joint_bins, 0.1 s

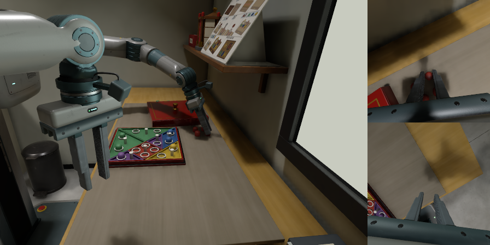R joints 99 76 -95 120 -86 93 -96, 470 -441 969, 0 0 -100, -64 -76 0, 31. L joints 86 14 -103 67 -106 54 -139, 824 33 837, 41 -15 -90, -34 -94 0, 24. Torso joints 679. Base. Camera 597 -801 1247, 12 91 -40, 99 -12 4

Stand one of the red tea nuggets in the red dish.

128 128 128 128 128 128 128 61 130 129 128 131 128 130 130 43 128 128 128 128
